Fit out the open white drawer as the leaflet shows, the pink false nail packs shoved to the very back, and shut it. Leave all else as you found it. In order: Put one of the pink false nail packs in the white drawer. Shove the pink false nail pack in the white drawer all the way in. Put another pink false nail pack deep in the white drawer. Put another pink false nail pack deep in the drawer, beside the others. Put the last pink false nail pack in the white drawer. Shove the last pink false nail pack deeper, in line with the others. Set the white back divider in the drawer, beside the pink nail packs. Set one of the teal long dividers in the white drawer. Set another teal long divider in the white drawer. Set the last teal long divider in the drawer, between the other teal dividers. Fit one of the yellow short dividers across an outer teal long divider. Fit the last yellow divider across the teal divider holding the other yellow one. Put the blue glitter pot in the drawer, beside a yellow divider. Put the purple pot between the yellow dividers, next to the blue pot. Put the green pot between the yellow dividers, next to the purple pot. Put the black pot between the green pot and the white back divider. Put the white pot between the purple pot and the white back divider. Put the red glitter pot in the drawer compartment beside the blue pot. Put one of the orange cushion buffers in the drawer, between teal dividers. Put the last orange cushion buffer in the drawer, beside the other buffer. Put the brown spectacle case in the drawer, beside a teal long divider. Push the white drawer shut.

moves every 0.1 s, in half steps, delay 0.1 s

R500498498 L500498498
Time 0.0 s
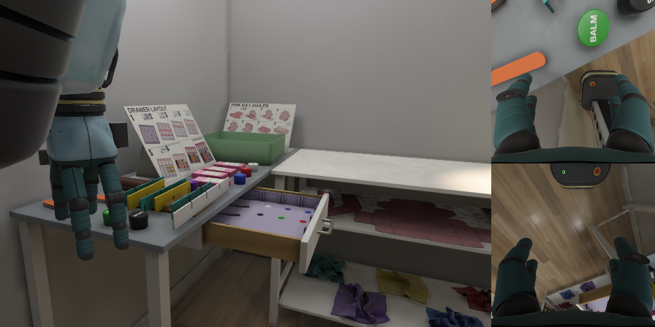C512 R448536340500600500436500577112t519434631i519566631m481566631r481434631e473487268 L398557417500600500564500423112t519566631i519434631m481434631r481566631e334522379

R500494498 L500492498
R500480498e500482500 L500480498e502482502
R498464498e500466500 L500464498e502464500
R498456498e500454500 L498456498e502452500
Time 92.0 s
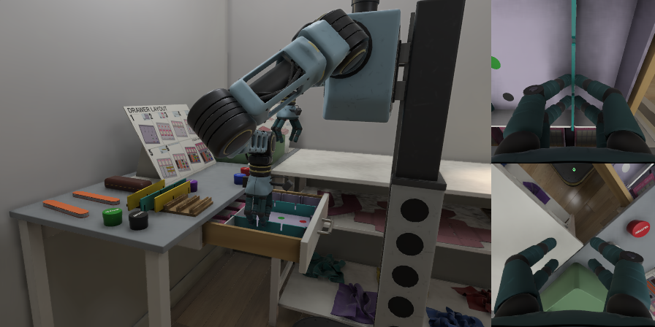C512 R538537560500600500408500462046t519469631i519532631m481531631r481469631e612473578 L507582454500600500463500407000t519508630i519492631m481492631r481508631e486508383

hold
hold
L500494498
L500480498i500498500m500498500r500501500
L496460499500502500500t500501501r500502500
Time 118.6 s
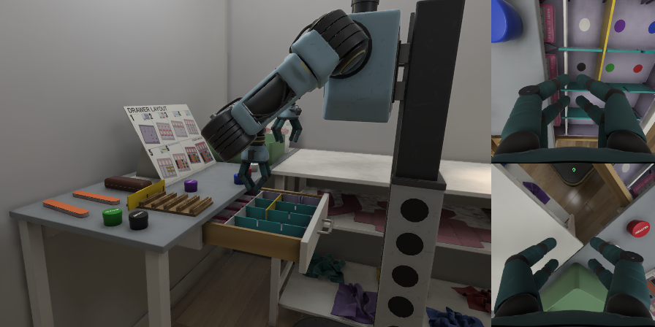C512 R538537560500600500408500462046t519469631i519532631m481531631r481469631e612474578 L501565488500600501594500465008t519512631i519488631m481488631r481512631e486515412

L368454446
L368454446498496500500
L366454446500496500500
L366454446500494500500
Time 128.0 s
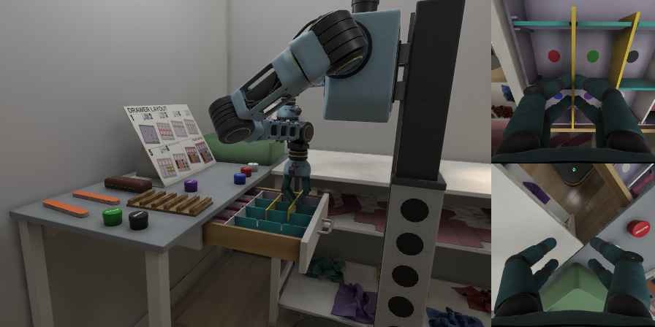C512 R538537560500600500408500462046t519469631i519532631m481531631r481469631e612474578 L538578489500600500407501537000t519507630i519493631m481493631r481507630e488510433

L500514498
L502514498
L502514498t500476485m500538469r500463469
L502516498
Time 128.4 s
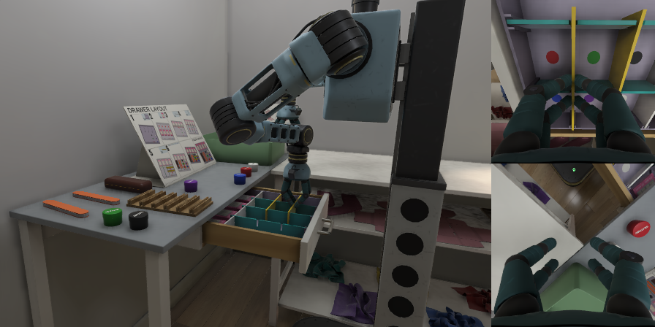C512 R538537560500600500408500462046t519469631i519532631m481531631r481469631e612474578 L538580489500600499407501537000t519507630i519493631m481493631r481507630e489511432

L500516498
L500516498
L500498498
Lt500475483r500464471
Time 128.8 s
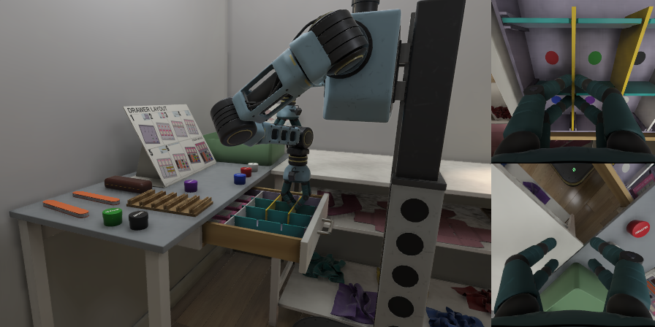C512 R538537560500600500408500462046t519469631i519532631m481531631r481469631e612474578 L538582489500600500407500537000t519507630i519493631m481493631r481506630e489511432

hold
hold
L502500498
hold
Lt500481490i500529481m500529481r500472482
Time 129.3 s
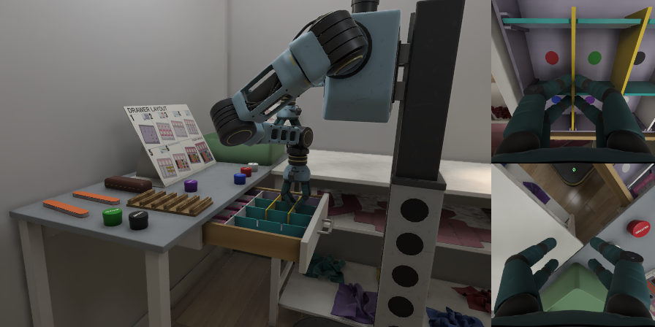C512 R538537560500600500408500462046t519469631i519532631m481531631r481469631e612474578 L538582489500600500407500537000t519506630i519493631m481493631r481507630e489511432

Lt500494498i500509496m500509496r500491496
Lt500501500i500499500m500499500r500501500
Lt500503500i500497500m500497500r500503500
Li500497500m500497500r500503500
Lt500502499
L500500498
Li500499500m500498500
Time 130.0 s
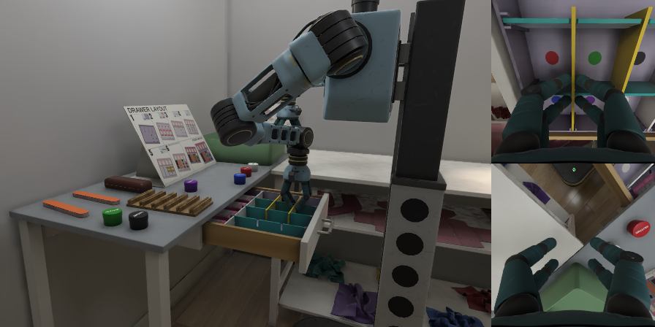C512 R538537560500600500408500462046t519469631i519532631m481531631r481469631e612474578 L538582489500600500407500537005t519510630i519489631m481490631r481510631e489511432

L500496498t500501501i500498500r500501500
L500482498t500502501r500502500
L498466500500498500500m500499500
L490446504500488500500
L474432514500472500500t500508500i500493500m500492500r500508500
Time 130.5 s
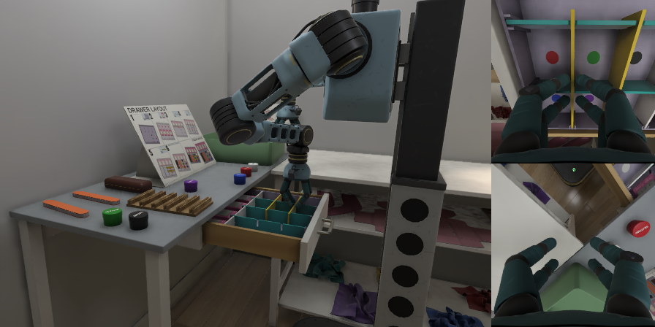C512 R538537560500600500408500462046t519469631i519532631m481531631r481469631e612474578 L538579489500600500407500537008t519512631i519488631m481488631r481512631e488511432

L441430534500442502500t500519500i500481500m500481500r500519500
L411434551500412502500
L390440562500392502500t500512500
L383442565500384500500
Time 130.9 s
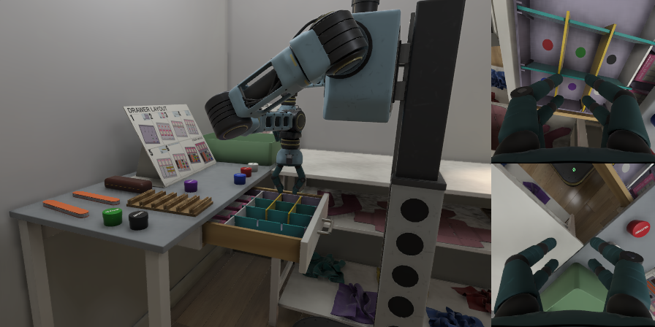C512 R538537560500600500408500462046t519469631i519532631m481531631r481469631e612474578 L530568494500600500400500510036t519527631i519475631m481475632r481525631e486508432

L381442567500382500500
L381440567502382502500
L383442565502384502500
L392446560503392504500
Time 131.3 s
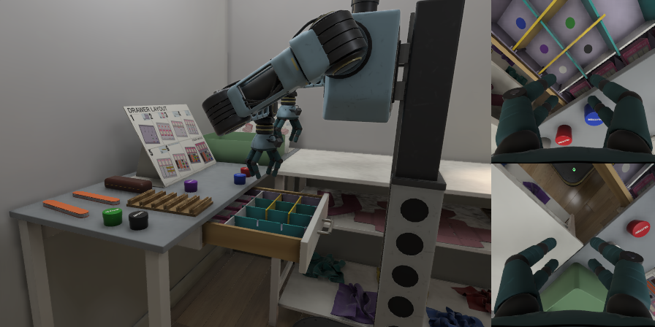C512 R538537560500600500408500462046t519469631i519532631m481531631r481469631e612474578 L510558506501600499417500445046t519531631i519469631m481469631r481531631e485505433

L414458548500414502500
L441468534500438502500
L468482517502466502500
L487492506
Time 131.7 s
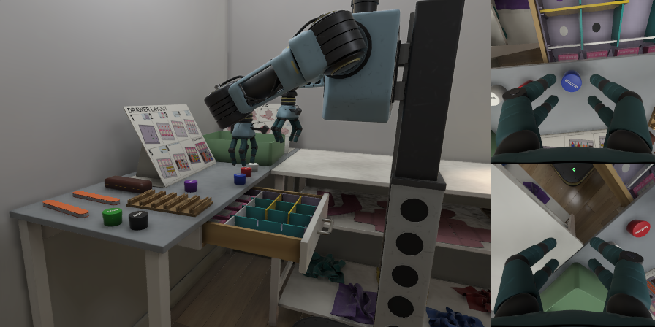C512 R538537560500600500408500462046t519469631i519532631m481531631r481469631e612474578 L494551515501600499457499410047t519531631i519469631m481469631r481531631e486502439

hold
hold
hold
L500512498
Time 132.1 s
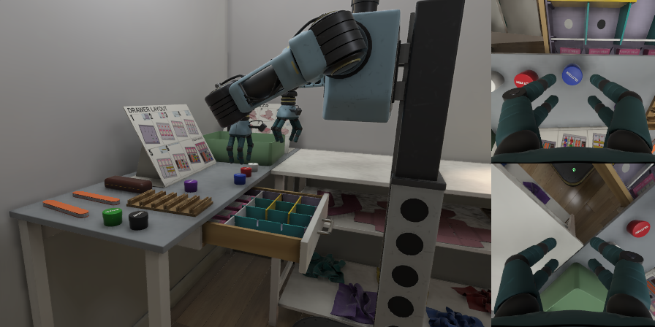C512 R538537560500600500408500462046t519469631i519532631m481531631r481469631e612474578 L492550516500600500463500407047t519531631i519469631m481469631r481531631e486501440

L500524500
L500542500
L500554500t500496500i500505500m500504500r500495500
L500556500t500497500i500506499m500506499
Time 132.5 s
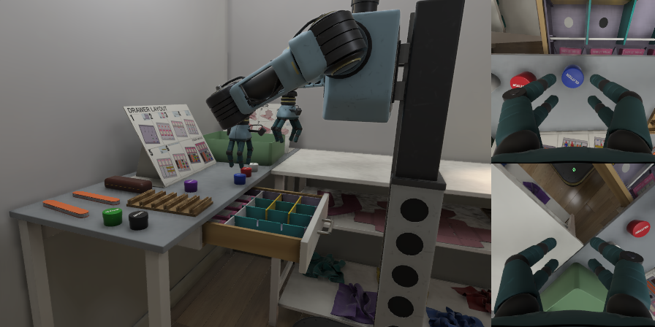C512 R538537560500600500408500462046t519469631i519532631m481531631r481469631e612474578 L492554516500600500463500407046t519531631i519469631m481469631r481531631e487502440

L500550500t500496500i500504500m500504500r500496500
L502540498t500497500i500505499m500505499r500496499
L502532498t500496500i500504500m500504500r500496500
L502520498t500496500i500504500m500505500r500496500
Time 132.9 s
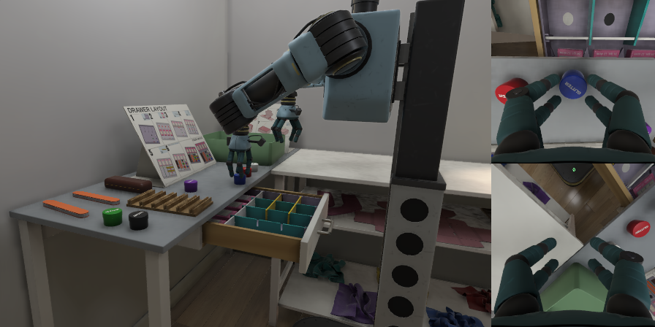C512 R538537560500600500408500462046t519469631i519532631m481531631r481469631e612474578 L492563517500600500463500407036t519527631i519474631m481474631r481526631e489505440

Lt500496500i500504500r500496500
Lt500496500i500504500m500504500r500496500
Lt500496500i500504500m500503500r500496500
Lt500498499i500504499m500504499r500496499
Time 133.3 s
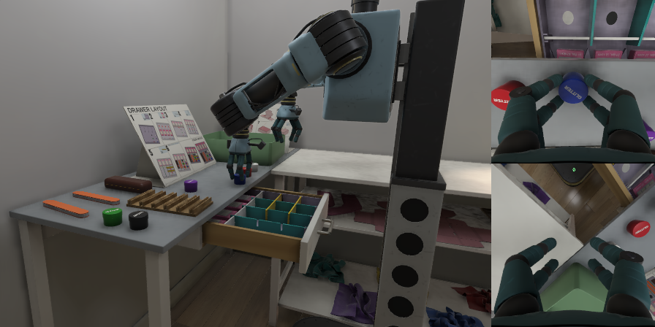C512 R538537560500600500408500462046t519469631i519532631m481531631r481469631e612474578 L492565517500600500463500407028t519522631i519478631m481479631r481522631e489506440

Lt500495498i500509497m500509497r500492497
Lt500493498i500512496m500513496r500488496
L500496498m500512496
L500480498m500510497e492486503
L507466495t500497499i500506498m500506498r500494498
L536470484
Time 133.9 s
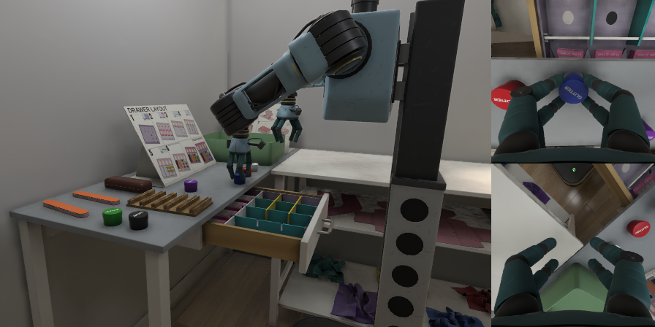C512 R538537560500600500408500462046t519469631i519532631m481531631r481469631e612474578 L492564517500600500463500407024t519520630i519480630m481481630r481520630e489506440

L573484472
L606504463
L625518456498500500500t500495499i500508498m500507498r500492498
L634526452i500509497m500508497r500490497
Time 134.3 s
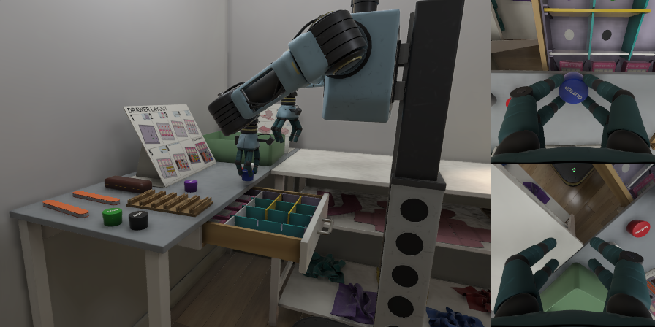C512 R538537560500600500408500462046t519469631i519532631m481531631r481469631e612474578 L501561513499600501463500407025t519521630i519480630m481481630r481521630e488507437

L638530450t500494498i500511497m500510497r500489497
L640530449
L640528449
L636528450
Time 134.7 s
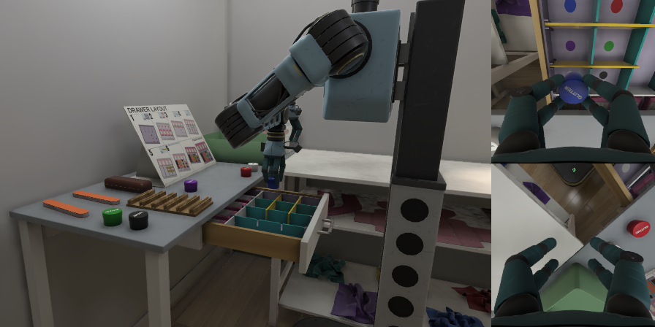C512 R538537560500600500408500462046t519469631i519532631m481531631r481469631e612474578 L524566505499600500463500407024t519520630i519480630m481481630r481520630e493514436

L626526454e542532510
L602520464
L573514472
L540508484
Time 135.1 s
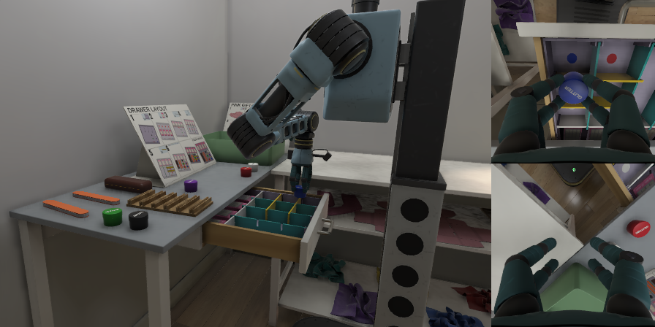C512 R538537560500600500408500462046t519469631i519532631m481531631r481469631e612474578 L545570498499600500463499407024t519520630i519480630m481481630r481520630e500520437

L519504491
hold
hold
hold
